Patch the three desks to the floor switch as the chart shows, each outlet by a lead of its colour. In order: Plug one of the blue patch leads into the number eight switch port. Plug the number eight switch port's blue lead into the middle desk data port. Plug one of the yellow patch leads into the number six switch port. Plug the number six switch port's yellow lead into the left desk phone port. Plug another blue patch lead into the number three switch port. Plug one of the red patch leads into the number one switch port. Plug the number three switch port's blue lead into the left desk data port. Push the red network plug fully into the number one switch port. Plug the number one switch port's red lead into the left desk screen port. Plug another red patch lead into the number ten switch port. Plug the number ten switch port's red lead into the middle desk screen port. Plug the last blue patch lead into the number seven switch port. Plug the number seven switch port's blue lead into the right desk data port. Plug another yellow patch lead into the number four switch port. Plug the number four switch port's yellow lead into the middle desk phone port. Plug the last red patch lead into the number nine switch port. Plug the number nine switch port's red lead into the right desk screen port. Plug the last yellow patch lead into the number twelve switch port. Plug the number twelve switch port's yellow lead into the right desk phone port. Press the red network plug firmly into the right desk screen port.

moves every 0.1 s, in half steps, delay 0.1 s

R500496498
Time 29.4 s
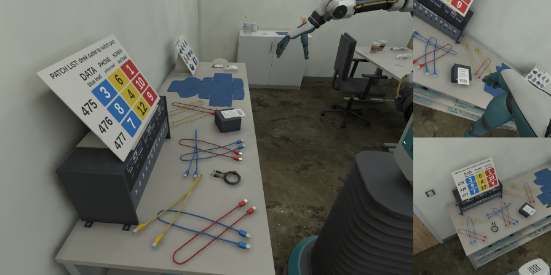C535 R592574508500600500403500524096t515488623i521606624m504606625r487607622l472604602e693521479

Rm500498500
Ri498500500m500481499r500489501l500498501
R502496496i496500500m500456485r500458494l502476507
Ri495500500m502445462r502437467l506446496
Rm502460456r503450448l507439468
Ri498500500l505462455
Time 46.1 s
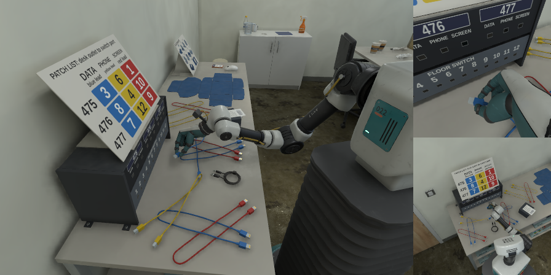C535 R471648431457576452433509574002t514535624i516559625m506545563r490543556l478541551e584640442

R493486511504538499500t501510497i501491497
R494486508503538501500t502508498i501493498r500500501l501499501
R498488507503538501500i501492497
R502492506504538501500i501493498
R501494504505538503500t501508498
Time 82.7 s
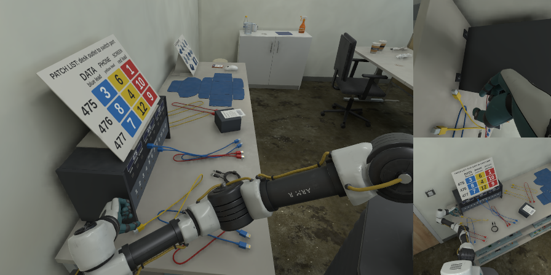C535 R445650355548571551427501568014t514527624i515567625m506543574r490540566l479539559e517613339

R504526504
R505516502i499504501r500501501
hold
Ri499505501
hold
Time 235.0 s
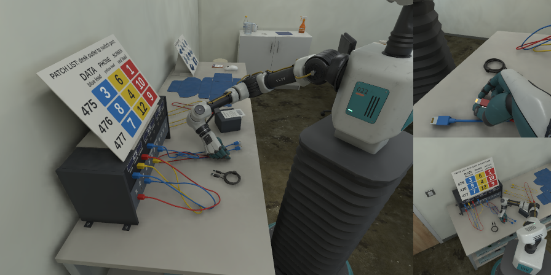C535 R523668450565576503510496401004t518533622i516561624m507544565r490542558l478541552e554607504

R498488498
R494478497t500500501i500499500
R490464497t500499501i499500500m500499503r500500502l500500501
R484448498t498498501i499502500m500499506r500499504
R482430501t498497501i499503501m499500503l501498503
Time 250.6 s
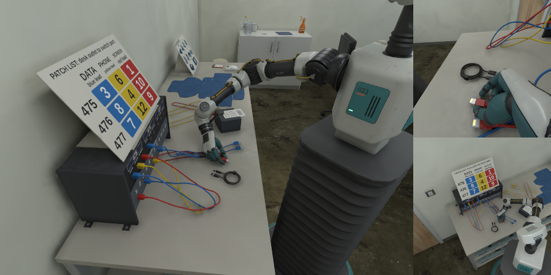C535 R518667443562576479469499405008t516532624i515567626m506543574r490540566l478539559e554593511

Ri500493499
Ri500493499
Rt498503500
Rt499504498i501494498m500500499r500500499
Rt500511496i502489496m500500497r500500497l501500498
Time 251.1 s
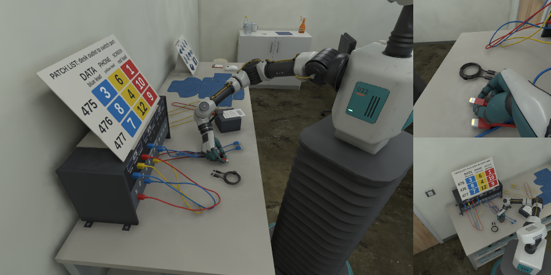C535 R517667444561576479469499405003t516533625i516560626m506543574r490540566l478539560e554593511

Rt500516494i502484494
Ri502485494m500500497r500500497l501500497
Rm500500497r500500497
Rm500500497r500500497l501500498
Rm500500497r500500497l500500498
hold
Rm500500497r500501497l500500498
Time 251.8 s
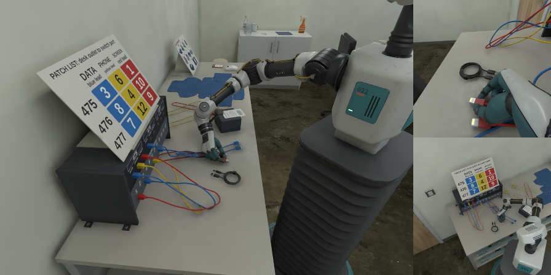C535 R517668444561576479469500405001t516535624i516558625m506543568r490540560l479540555e554593511

Rt500508498i501493498m500500499r500500499l500500499
Rt500499500i500499500m500500501r500500501l500500501
Rt500498500i500502500
Rt500497500i500504500
hold
Ri499503500
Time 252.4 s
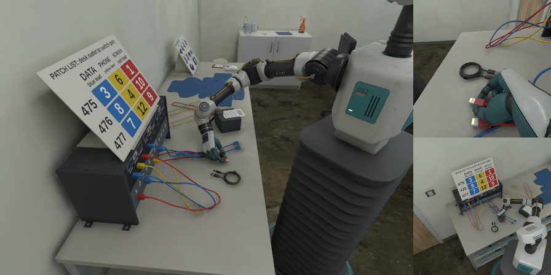C535 R517668444561576479469500405004t517532624i516559625m507544568r490540560l478540555e554593511

R500500500
R496500501t499498500i499503501
Rt497502501i499500501m500500506r500500506l500499505
R496500501
Rt498503501i500498501
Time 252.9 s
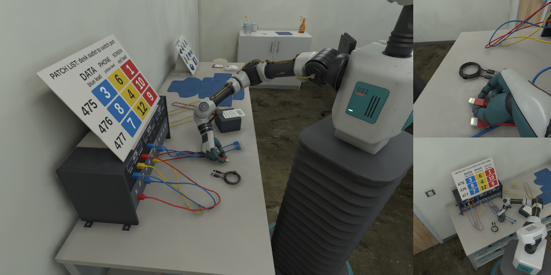C535 R517668444562576479469500405005t517531624i516560625m507543569r490540561l478539556e554594511

Rt497503500i500497501
Rt498507498i500496499l501501499
Rt499513495i502491496m500500497r500500497l501501497
Rt500519493i503486493
Rt500516494m500500497r500500497l501500497
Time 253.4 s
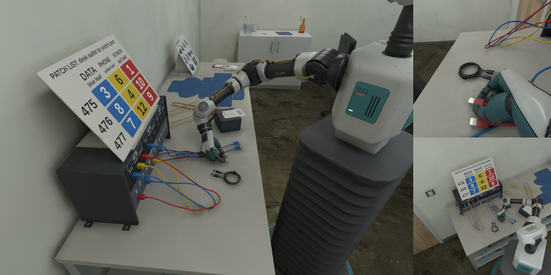C535 R517668444562576479469500405002t517534624i516559625m507544573r490540565l479539559e554594511

R502500500t499516495i501484494m500500497r500500497l500500498
Rt499515495i501484494m500500497l500500498
Rm500500497r500500497l500500498
hold
Rm500500497r499500497l500501498
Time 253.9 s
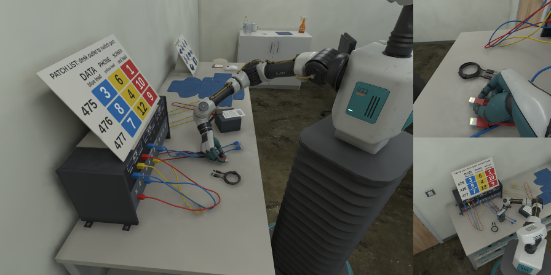C535 R517668444561576479469500405001t517535624i516558625m507544568r491540560l479540554e554594511

Rt500519493i503482493m500500497l500501498
R502496500t501522492i504479491m500500497r500501498l500501498
R502488500t501522491i504478490m500501497l500501498
R502472500r500501499
R499456496t500515495i502484494r499501499l500501499
R494434475500502500500t500508498i499490497
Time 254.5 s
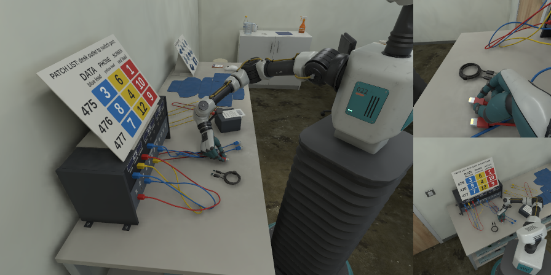C535 R517666444561576479469500405001t517536624i518559625m507545563r490541557l478541551e552589511

R491420449500506498500r500501499
R486414429500510498500t501509497r500502499
R483418422497512496500t502510497
R480422418497514496500t502512496i502489496
R480428418498518498500t501514496i502486495
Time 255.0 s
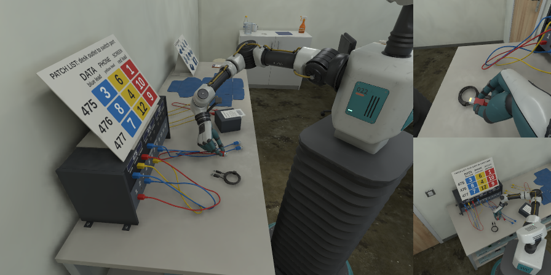C535 R513647432561575476463500407002t517535624i516559625m507545563r490543556l478542551e546573510

R482438418500522500500t501511497i502488496
R483450422500524500500t501514496i502486495
R484466428502528500500t501516494i503484494
R481478436502532500500t501518493i503482493
R480488442502534500500t501516494i503484494
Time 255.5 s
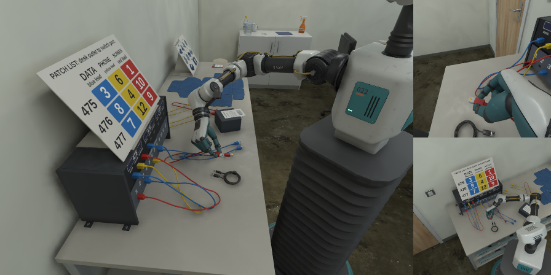C535 R508633412556575465447501415002t517535624i516559625m507545563r490543556l478542551e547585508

R481494450502534502500t501513496i503486495
R484498458502536502500t501515495i503484494
R487498465502538502500t501518493i503481492
R490500471502540502500t502520492i503479491
R491500477503540504500t501518493i502482492
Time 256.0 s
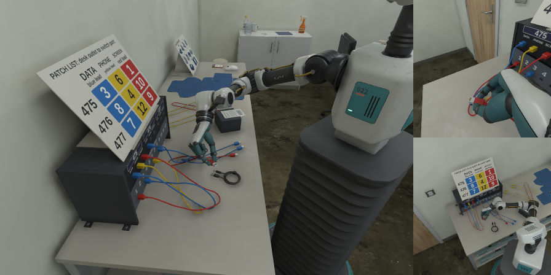C535 R503632399543576451424502436002t517535624i517558625m507545563r490543556l478542551e551604502

R492498485503542504500t501515495i501484494
R495496493502540502500t502517494i501481492
R496494499500540502500t502520492i504480491
R497494505500540502500t502518493i503482492
R497494510500540502500t502520492i502480491
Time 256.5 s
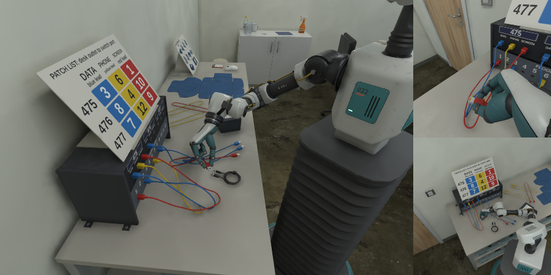C535 R500632396522577440406501466001t518535624i518558625m507545563r490543556l478542551e559620495

R498494516502540502500t502522491i500477489
R499494520502540502500t503522491i500477489
R497492525500540502500
R496492529500540502500t505522491
R495492533500540502500i503478490
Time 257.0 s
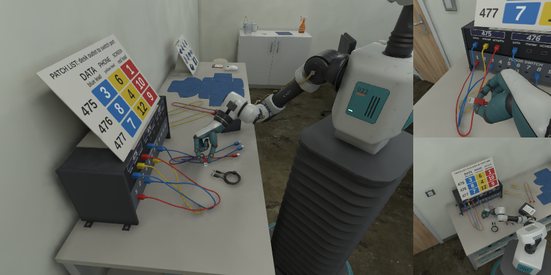C535 R498630401499577437400500502001t517535624i517558625m507545563r490543556l478542551e568632487

R495492537500538502500
R493492539500538500500
R490494542500540500500
R488494542500540500500i500477489
R486498544500540500500
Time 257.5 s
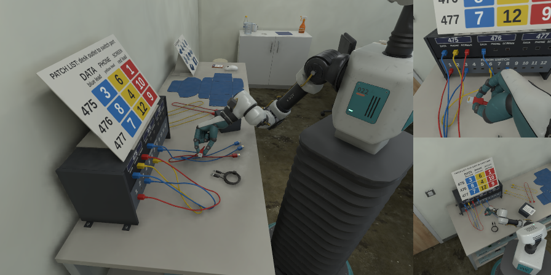C535 R495629412477577440407500536001t519535624i521558625m507545563r490543556l478542551e574637482

R484500547500540500500
R482502547500540500500t501519493i503482493
R478506547500540500500t500512496i502489496
R476508546500540500500t499509497i501491497
R474510546502540500500
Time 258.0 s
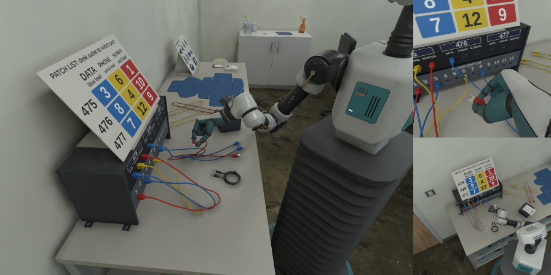C535 R490630425457576452425500566001t520535624i516558625m507545563r490543556l478542551e575639479

R474512546502540500500t499510497i502489496
R474514546500540500500t499509498i502490497
R474514546500540502500
R472516546502540502500t499510497
R470518545502540500500
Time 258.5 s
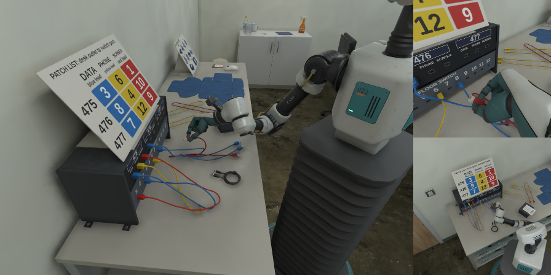C535 R482633438443576469453500588002t520534625i516559625m507545563r490543556l478542551e573639476

R470520543500540500500
R468522543500540500500
R467526541500540500500
R467530535500540500500
R464536529500538500500
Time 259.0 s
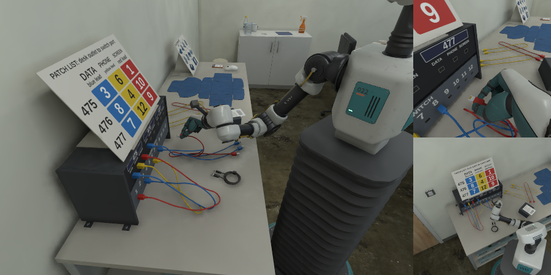C535 R474640450436577491486500599002t519535624i516559625m507545563r490543556l478542551e567638471

R458538520502530500500t498509497i501489496
R453534513502518500500
R460524506
R472512502t499511497i502489496
R486502500t500510497i502490496
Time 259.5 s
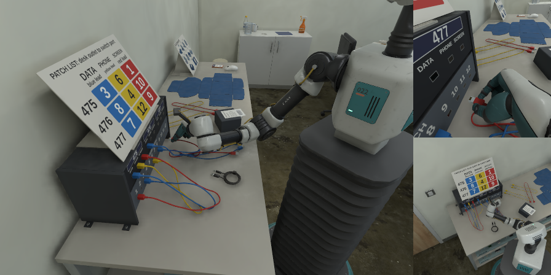C535 R463649456436577506508499600002t518534624i516558625m507545563r490543556l478542551e560637462

hold
hold
Ri501490497
hold
R498494500500498502500
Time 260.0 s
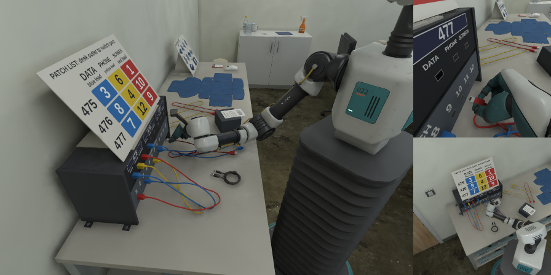C535 R461650456436577505508499600002t518534624i516558625m507545563r490543556l478542551e559637461

R488492502502494502500
R482492501504490499500
R484494500506488499500
R488496500504492499500
R492498501502496500500
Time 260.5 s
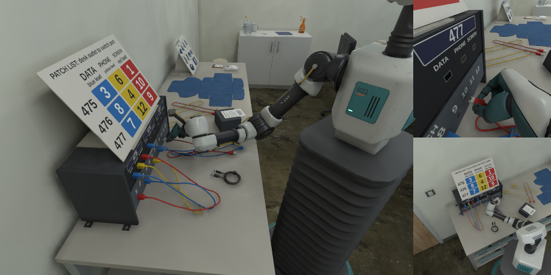C535 R458649456436577503502497600002t518534624i516558625m507545563r490543556l478542551e558636462

R492496499
R494496499
R496496499
hold
Rt499512496i502487495
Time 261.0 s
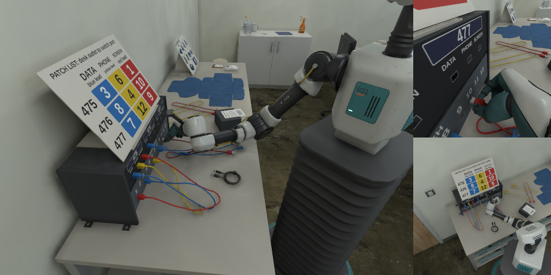C535 R455649456436577503500496600002t518534624i516558625m507545563r490543556l478542551e556635461

Rt500515495i503485494
Rt500517494i503483493
Rt501519493i503481492
Rt502522492i504479491
R498498498500502500500t502527488i505474487
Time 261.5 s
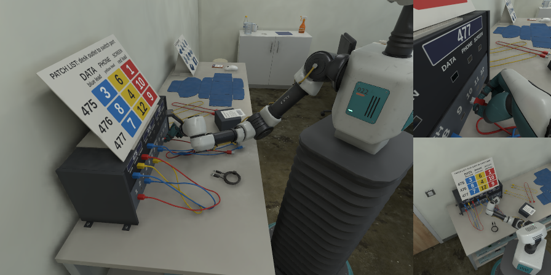C535 R455649457436577503500496600002t517535624i516558625m507545563r490543556l478542551e556635461

R492498497500506500500t503532485i507470483
R485498496500508500500t503533484i507468482
R481498495500510502500
R479500495
R477502495500504502500
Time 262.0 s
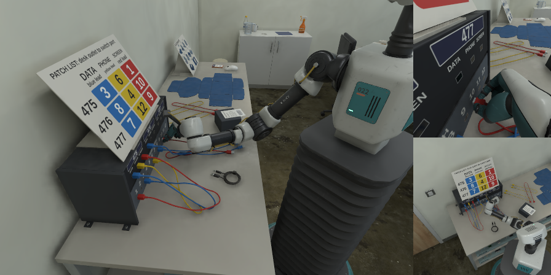C535 R454649456436577506505496600001t516536624i516558625m507545563r490543556l478542551e554634458

R477502497
R477502495t504533483
R477500495
hold
R480498499
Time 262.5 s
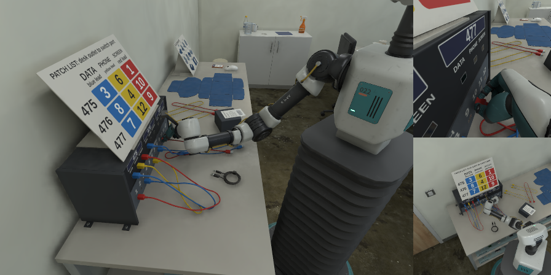C535 R452649456436577508508496600000t515537623i516559625m507545563r490543556l478542551e552633455

R488498500498494502500
R490498499
R490498499500494502500
hold
hold
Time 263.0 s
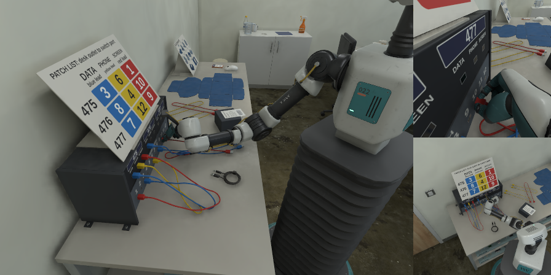C535 R452649456436577507506496600000t515536624i516559625m507545563r490543556l478542551e553634456

hold
hold
hold
hold
hold
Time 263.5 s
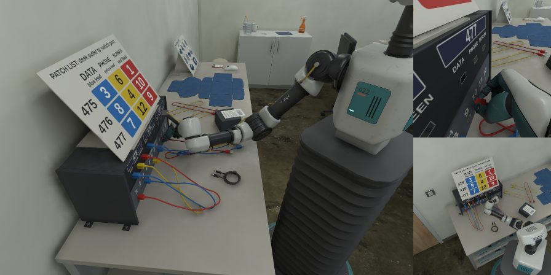C535 R452649456436577506506496600000t515536624i516559625m507545563r490543556l478542551e553634457

hold
hold
hold
hold
hold
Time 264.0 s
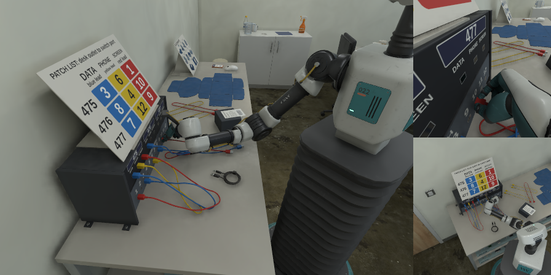C535 R452649456436577506506496600000t515536624i516558625m507545563r490543556l478542551e553634457

hold
hold
hold
hold
R494498499500500500500t502518493i503483493
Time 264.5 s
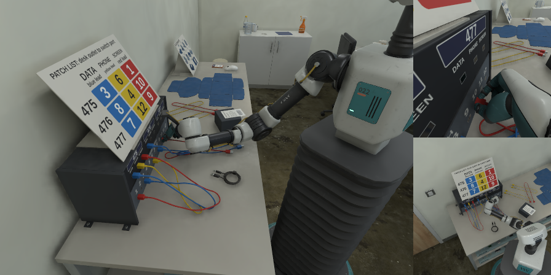C535 R452649456436577506506496600000t515536624i516558625m507545563r490543556l478542551e553634457

R500496500t500501500i500499500
R502496500t500498500i500502500
R506494499t500496500i500504500
R516488498t500492500i500507500m500500502r500499502l500499501
R530482496t500492500i499508500m500497504r500497503l501497503
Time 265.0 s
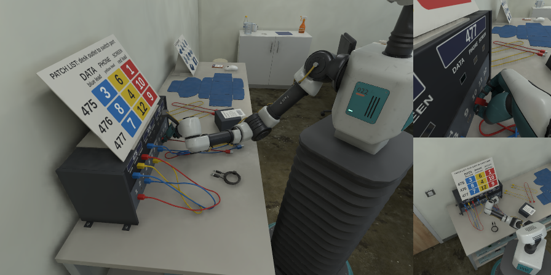C535 R452649456436577506506496600005t515533624i516561625m507545563r490543556l478542551e553634457

R548470495500502502500t500495500i499503500m500500505r500499505l500499504
R560462494t500499500m500500506r500499503l500499503
R558458494499490492500m499500506r500501505l500501504
R546460494498478484500m499500505r500499505l501499504
R529466492497470478500m500499503r500499505l501499504
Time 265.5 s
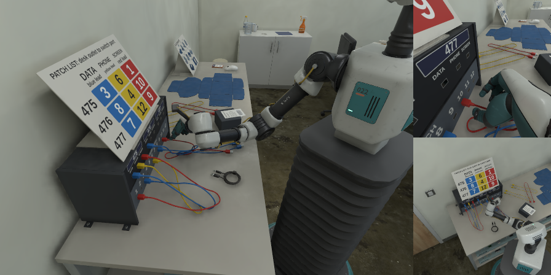C535 R464642455437578505504497600014t515527624i515567625m507543570r490541561l478540556e558636462

R513476492497468476500m500500502r500500502
R503480492497468476500r500500501
R499482490497468478500m500501501
R498486488497468478500
R496486488497468478500
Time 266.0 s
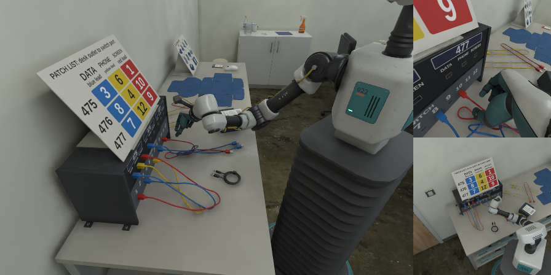C535 R468637453454588488476501597013t515527624i515567625m506543573r490540566l479539559e555631474

R497488490497468478500
R496488488497466478500
R497490490497466480500
R497490490495466480500
R499492490495466480500
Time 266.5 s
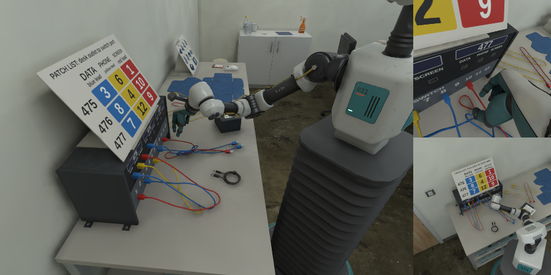C535 R467635450478594475450511586013t515527624i515567625m506543574r490540566l479539559e550622483

R501492492495466480500
R501494492496466482500
R501494494494466483500
R503496495494466483500
R506496497494466485500
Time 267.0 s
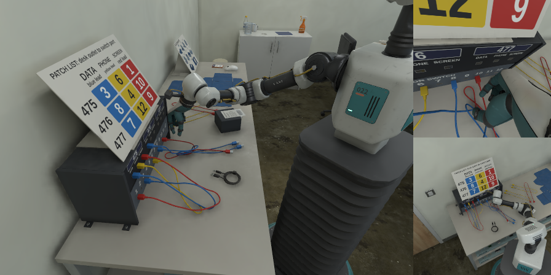C535 R468634448503595468429524567013t515527624i515567625m506543574r490540566l479539559e546610493

R508498497492464485500
R508498499492464487500
R510498501490464487500
R510500501490464487500
R510500503490464489500
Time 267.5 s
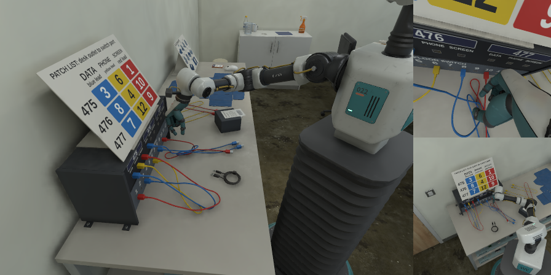C535 R470635448526591467416538540013t515527624i515567625m506543574r490540566l479539559e545597501

R511502505489464491500
R513502508487466492500
R513502508487466492500
R516504510487464494500
R516506510485464496500
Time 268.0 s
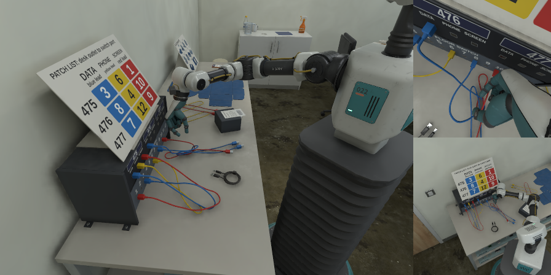C535 R474636450544584469413548508013t515527624i515567625m506543574r490540566l479539559e545587506

R518506512483464496500
R522506511484464498500
R524508511484464498500
R526508511484466500500
R529508508482466501500
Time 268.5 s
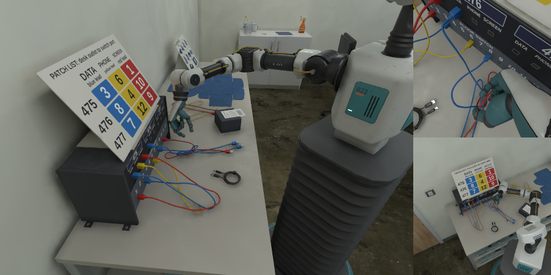C535 R479638453556579474417549473013t515527624i515567625m506543574r490540566l479539559e545578508

R530508510482466502500
R533508507480464503500
R535510507482464502500
R537510507482466502500
R539510507480466503500
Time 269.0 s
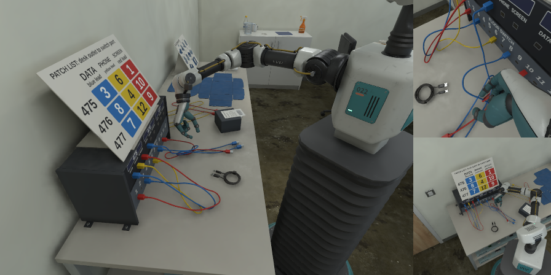C535 R486641455562576479430541442013t515527624i515567625m506543574r490540566l479539559e545573509

R539508507478466505500
R541510504478466505500
R543510506479468507500
R545512504479468507500
R545512504479468507500
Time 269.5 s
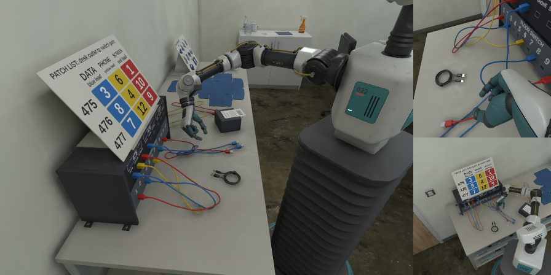C535 R495645457564575484450525417013t515527624i515567625m506543574r490540566l479539559e545572509

R547514504479468507500
R547518506479468507500
R547524505479470507500
R539534503481476507500
R527538502486484504500
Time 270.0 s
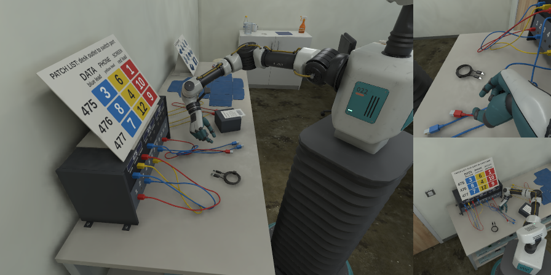C535 R506650458563576487474506404013t515527624i515567625m506543574r490540566l479539559e546576510

R514534500494492501500
R506526499500498500500
R502514498
hold
hold
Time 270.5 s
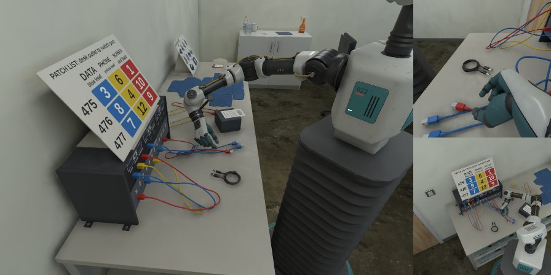C535 R509659459563577487481500402013t515527624i515567625m506543574r490540566l479539559e550588510

hold
R530504496504498499500
R560512494510496499500
R572516492512494498500
R567516491510494499500
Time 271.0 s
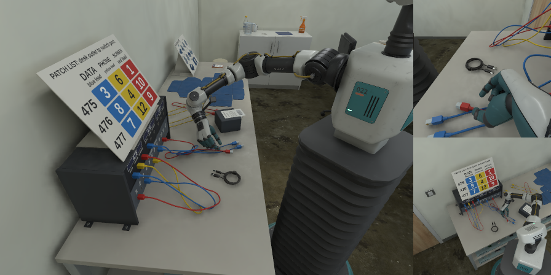C535 R515660458564577491482503402013t515527624i515567625m506543574r490540566l479539559e549582511

R557518490510496499500
R546520494510496499500
R528520496
R510518499502498500500
R494510501
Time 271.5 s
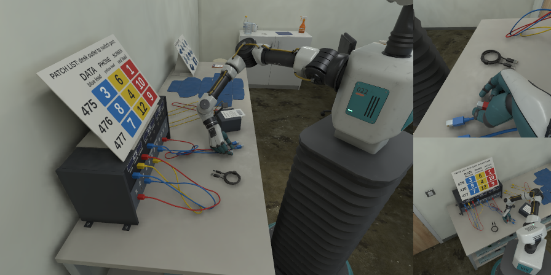C535 R527666457565576499486511402013t515527624i515567625m506543574r490540566l479539559e546572510

R484504502i500501501
R480502505
R478502503
R476502503i498504501
R478502503i498505501
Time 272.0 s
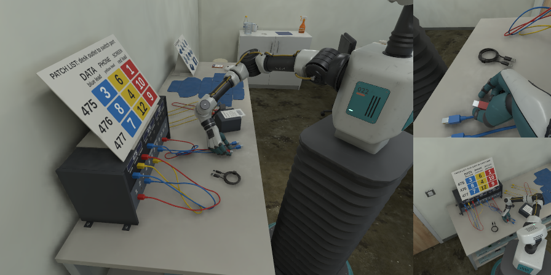C535 R524667457565576500487511401012t515527624i517564625m506544574r490540566l479539559e551584512

R482502504i497506501
R489502506t500504500i498499501
Ri499498500
Rt500504500i500497500
R501504504t500504500i500496500
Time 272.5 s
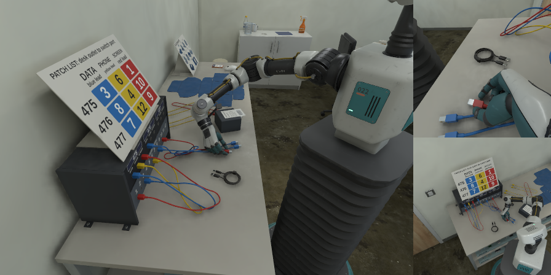C535 R521667458565576499487510401008t515529624i516562625m506544574r490540566l479539559e552589511

hold
Rt500504500i500497500
R503502504t500501499
Rt500508498i500492497m500500498r500500498l500500499
R503500504t501515495i502484494m500500497r500500497l501500497
